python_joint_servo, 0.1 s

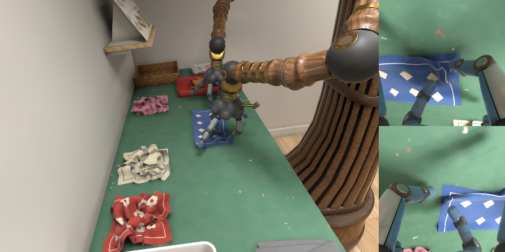R joints 49 72 -126 111 53 -56 24, 544 -153 42, 10 14 -98, 59 78 17, 40, tips 0 -30 179, 146 0 158, 0 30 179, -146 0 158. L joints 56 62 -119 109 50 -66 15, 555 158 41, 11 -13 -99, -61 77 -17, 42, tips 0 32 180, 146 0 158, 0 -30 179, -146 0 158. Torso joints 479. Base. Camera 706 1048 644, -1 -85 -52, -99 7 -10
right.servo_j([0.853, 1.263, -2.208, 1.929, 0.926, -0.970, 0.424])
right.gripper.move(0.040)
right.move_thumb(0.000, -0.030, 0.179)
right.move_index(0.146, 0.000, 0.158)
right.move_middle(0.000, 0.030, 0.179)
right.move_ring(-0.146, 0.000, 0.158)
left.servo_j([0.970, 1.089, -2.080, 1.903, 0.876, -1.144, 0.268])
left.gripper.move(0.042)
left.move_thumb(0.000, 0.032, 0.180)
left.move_index(0.146, 0.000, 0.158)
left.move_middle(0.000, -0.030, 0.179)
left.move_ring(-0.146, 0.000, 0.158)
torso.move(0.479)
base.move(0.000, 0.000, 0.000)

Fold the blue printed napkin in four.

right.servo_j([0.859, 1.282, -2.196, 1.956, 0.941, -0.983, 0.429])
right.gripper.move(0.041)
left.servo_j([0.976, 1.106, -2.068, 1.932, 0.891, -1.162, 0.275])
left.gripper.move(0.041)
left.move_thumb(0.000, 0.031, 0.179)
left.move_ring(-0.146, 0.000, 0.157)
torso.move(0.478)
